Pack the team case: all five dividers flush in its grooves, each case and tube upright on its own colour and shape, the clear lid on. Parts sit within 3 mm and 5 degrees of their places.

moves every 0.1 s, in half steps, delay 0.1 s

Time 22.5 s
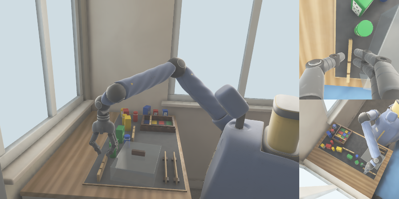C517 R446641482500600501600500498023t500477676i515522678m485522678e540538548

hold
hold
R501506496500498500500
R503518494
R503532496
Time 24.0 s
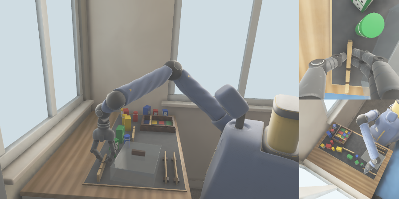C517 R447652482500600501600500499010t500483676i515516678m485516678e536543550

Rt500503499i500498499m500497499
R502496500t500513495i500491496m500491496
R502486500t500523490i500486494m500486493
R502470498t500524488i500483492m500483492
R502446498i500482493m500482492
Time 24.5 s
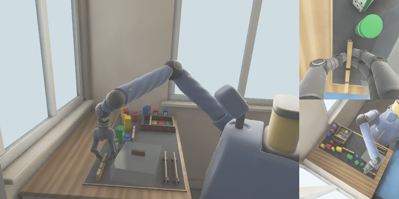C517 R447650482500600501600500499006t500485676i515514677m485513678e536542550

R502428500
R505414505t500522489i500482492
R510412514
R521430532e539462507
R531454552e538468535
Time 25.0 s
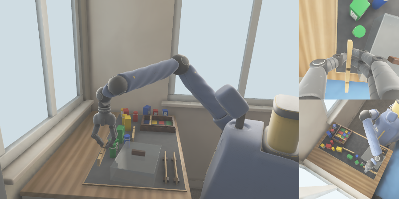C517 R448629485499600501600501499006t500485675i515514677m485513678e544533546

R541476575e537478566
R547492588e538482584
R550498592
R552498593500502498500
R552498593
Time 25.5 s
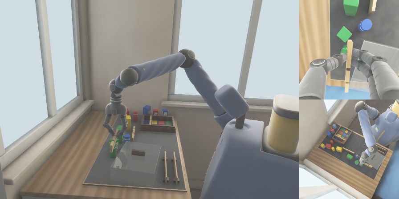C517 R460625507499600500600501499006t500485675i515514677m485513678e556526565

R551498590
R551498590500500498500e550492570
R551498590e553492564
R551496590e553494564
R551496590e554498563
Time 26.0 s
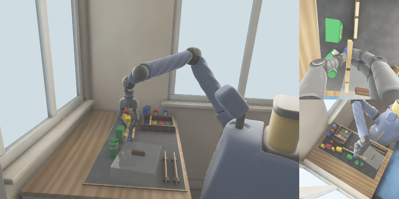C517 R474626533500600500600500498006t500485675i515514677m485513678e571524588

R550498592500502498500e554500559
R551500590e555500555
R549498590
R549496590502500498500
R551498590
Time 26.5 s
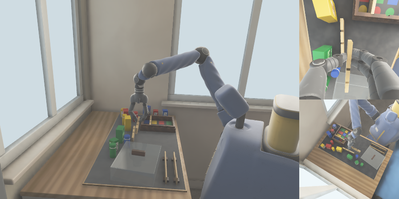C517 R488625560500600500600500497006t500485675i515514677m485513678e588523606

R551498590e560504541
R551498590500502498500e560504537
R551498590e558506539
R551500590e556508539
R549500590502500498500e555510534
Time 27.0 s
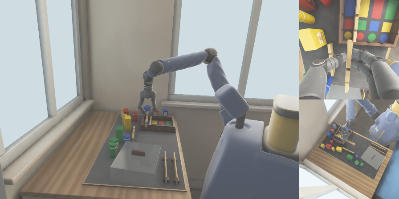C517 R502626586501600499600499497006t500485675i515514677m485513678e606525619

R549504590e553514532
R551508590e553516534
R551512588502502498500e551518534
R548518586e545520532
R541526575m500481491e537522533
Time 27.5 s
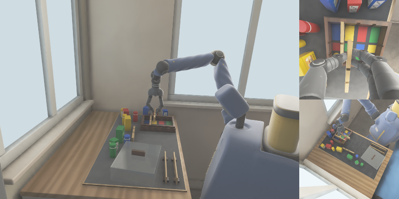C517 R515629612502600500600498496006t500485675i515514677m485513678e623529629

R532532559e527524531
R518530534
R508522514
R502510502
hold
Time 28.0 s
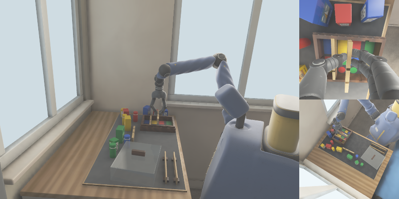C517 R521637623502600500600498496006t500485675i515514677m485513678e630534636

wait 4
R499496496
hold
R501496496
hold
hold
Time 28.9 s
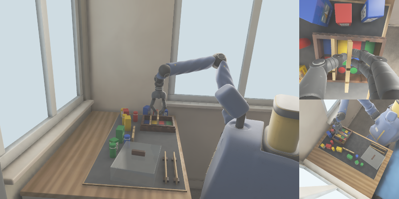C517 R521637623502600501600498496006t500485675i515514677m485513678e629534636

R501500496499498496500
R501504496497498493500
R501504496
R502504498
R502502498
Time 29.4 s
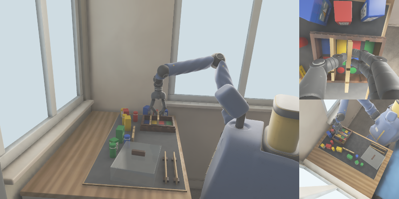C517 R522638623505600499600495497006t500485675i515514677m485513678e627534635

R500502498
R500504498
R501506496
R501504496
R500504498
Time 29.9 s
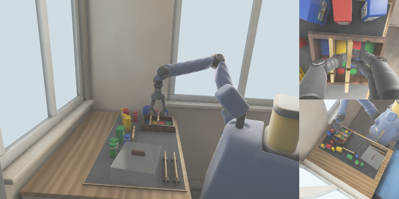C517 R522640623505600499600495497006t500485675i515514677m485513678e627535636

hold
hold
hold
R501506496
R501516496
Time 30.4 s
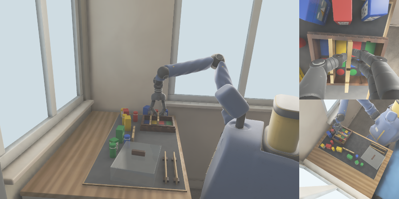C517 R522641623505600499600495497006t500485675i515514677m485513678e627536637

R500522498
R501524496e496512511
R500520498e496510509
R500516498e496510509
R500512498
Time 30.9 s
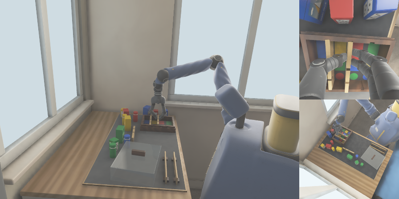C517 R522647623505600499600495497006t500485675i515514677m485513678e626538639

R500506498
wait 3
Rt500511495i500491496m500490496
Rt500501500i500499500m500499500
Rt500498500i500501500m500501500
R500498498t500497500i500502500m500502500
Rt500497499i500503499m500503499
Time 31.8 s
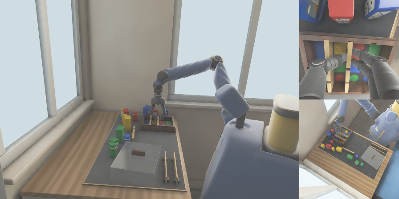C517 R522649623505600499600495497009t500484676i515515678m485515678e625539640

Rt500497500i500503500
Rt500499500m500503500
R501494496t500499500i500502500m500503500
R501486496t500498500i500502500
R497476493500498500500t500496501i500504500m500504500
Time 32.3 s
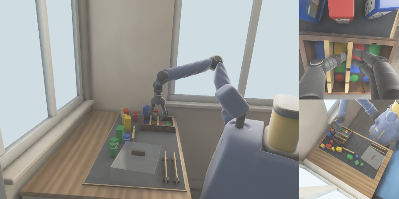C517 R522649623505600499600495497015t500481676i515519678m485518678e625539640

R489464484t500496501
R479456470
R462466451500500502500
R449480434e452486473
R442492425502498502500e441486469
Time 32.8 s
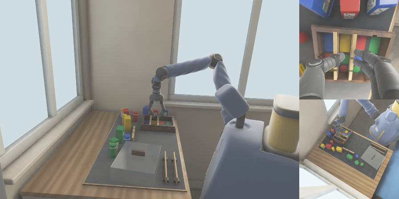C517 R516641617505600499600495498023t500477676i515522678m485522678e622535635

R440496418e436492472
R438496418499498504500e435496476
R437498420499498504500e436498474
R439498420499498504500e436500472
R438500418499496504500e434502470
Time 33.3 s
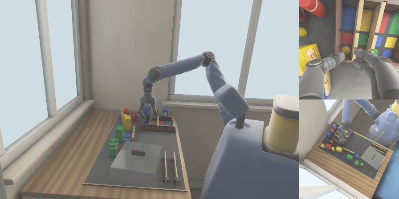C517 R500640595503600500600497499023t500476676i515522678m485522678e603531625

R438498418e435502466
R439500420499498504500
R446502429
R456502441
R469504460500500502500
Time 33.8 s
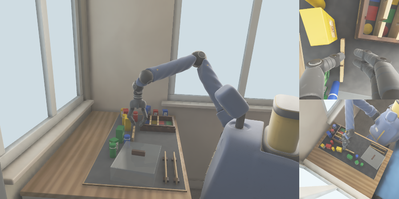C517 R483641574501600500600499502023t500476676i515522678m485522678e585531614

R482502474
R494500487
R499500496500500502500
hold
hold
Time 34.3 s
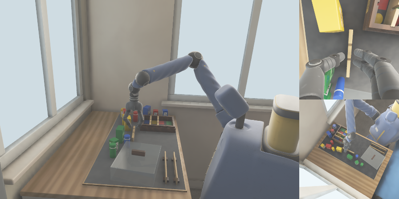C517 R478642568500600500600500502023t500476676i515522678m485522678e580532612

R502506498
R502516500
R500526502e491510506
R500534500
R500530498
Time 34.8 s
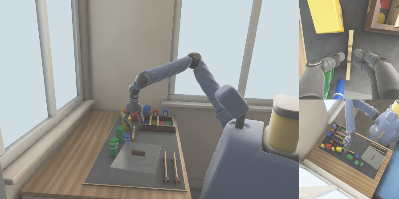C517 R478646568500600500600500502023t500476676i515522678m485522678e579533613

R500520498t500504500i500497500m500497500
R501508496t500505500i500496500m500496500
Ri500496500
Rt500505500i500496500m500496500
R500498498t500505500i500496500m500496500
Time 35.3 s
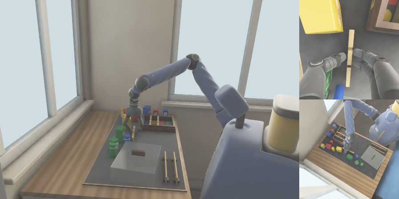C517 R478651568500600500600500502016t500481676i515519678m485519678e577535614

Ri500496500m500496500
Rt500505500i500496500m500496500
Rt500504498i500497499m500497499
Rt500514494i500490496m500491496
R500496498t500522489i500484493m500484493
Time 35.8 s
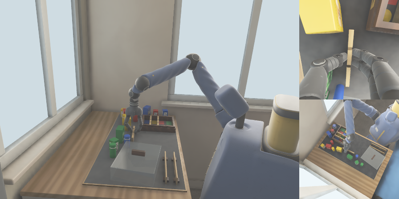C517 R478651568500600500600500502008t500485677i515516678m485516678e577536614

R500486498t500523488i500482492m500482492
R502470498500506500500t500523488i500481492m500481492
R506448501500524500500
R513432506500544500500t500522489
R524432512500558500500
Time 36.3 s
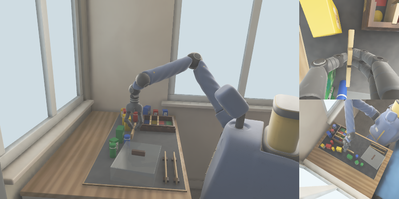C517 R478643569500600500599500489006t500487676i515515678m485515677e579534614

R531440518500566498500e535488510
R538454523500570498500e535494519
R542466526500570498500e544490516
R546478529500570498500e550486513
R546484527500570498500e545498522
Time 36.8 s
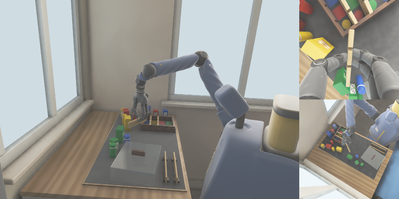C517 R488630575500600500573500431006t500487676i515515678m485515677e591530618

R544490526500570500500e541508532
R544496528498570500500e547496521
R544496526498572498500e547496519
R544496524500572498500e539510529
R542500526500570500500e538522539
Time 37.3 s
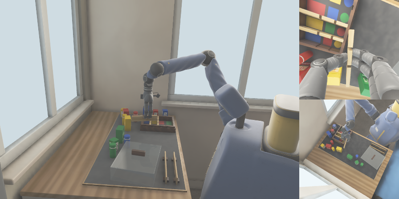C517 R501629583500600499513499401006t500487676i515515678m485515677e604529624

R542498526498570500500e540522540
R542496526498570500500e547506523
R542496526500570500500e551496511
R544496524500570500500e549506519
R546498527500570500500e546518529
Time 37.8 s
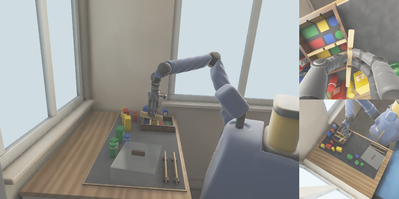C517 R512629592498600499448498415006t500487676i515515678m485515677e617532631

R547500531498570500500e547524533
R549500531498570500500e547526533
R553502532500570500500e549528533
R555506532500570500500e551528532
R555516532500564500500e551532532
